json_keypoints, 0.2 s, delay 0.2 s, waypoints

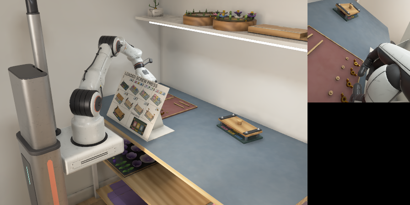R 627 262 86, 0 -5 -100, -9 -99 5, 9, tips 25 45 154, 25 88 156, 9 62 105, -14 57 94, -30 56 85. Base. Camera -478 -1168 799, 57 72 -38, 78 -62 -1
{"arm": {"points": [626.7, 268.1, 205.6, 628.2, 276.3, 85.0, 625.7, 247.5, 86.5], "thumb": [24.6, 45.2, 154.4], "index": [25.4, 88.5, 156.2], "middle": [9.2, 62.3, 105.3], "ring": [-14.2, 56.9, 93.8], "little": [-30.2, 55.7, 84.7]}, "base": [0.0, 0.0, 0.000]}

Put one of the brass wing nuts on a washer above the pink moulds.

{"arm": {"points": [621.8, 297.2, 158.3, 623.6, 306.8, 37.8, 620.1, 278.3, 38.9], "thumb": [24.6, 45.1, 154.3], "index": [25.2, 87.9, 156.0], "middle": [9.1, 62.3, 105.4], "ring": [-14.3, 57.7, 93.7], "little": [-29.6, 55.5, 84.2]}, "base": [0.1, -0.1, 0.000]}
